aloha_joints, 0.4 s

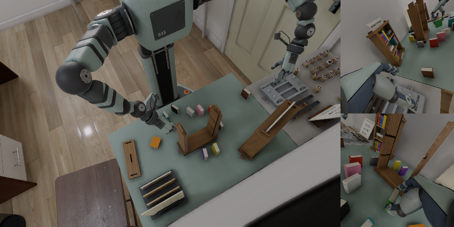R joints 112 35 3 124 -30 22 -50, 398 -155 67, -11 42 -90, 97 26 0, 23, tips 13 14 104, 12 63 105, 5 37 55, -8 34 49. L joints 121 79 40 95 37 -30 -95, 440 364 140, -17 -25 -95, -82 58 -1, 75, tips 13 5 105, 20 -83 105, 5 -84 105, -8 -34 55. Torso joints 766. Base. Camera 744 -269 891, -44 14 -89, 47 88 -9
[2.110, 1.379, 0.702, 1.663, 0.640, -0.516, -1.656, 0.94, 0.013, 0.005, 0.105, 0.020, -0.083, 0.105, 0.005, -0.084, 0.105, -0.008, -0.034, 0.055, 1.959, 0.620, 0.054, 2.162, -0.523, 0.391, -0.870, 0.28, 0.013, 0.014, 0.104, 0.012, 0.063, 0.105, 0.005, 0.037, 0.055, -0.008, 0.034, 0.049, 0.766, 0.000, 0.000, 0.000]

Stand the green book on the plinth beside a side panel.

[2.111, 1.380, 0.702, 1.664, 0.641, -0.514, -1.656, 0.94, 0.013, 0.005, 0.105, 0.019, -0.083, 0.105, 0.005, -0.084, 0.106, -0.008, -0.034, 0.055, 1.970, 0.308, 0.342, 2.097, -0.152, 0.649, -0.241, 0.10, 0.014, 0.028, 0.102, 0.014, 0.049, 0.102, 0.005, 0.038, 0.053, -0.008, 0.035, 0.047, 0.766, 0.000, 0.000, 0.000]
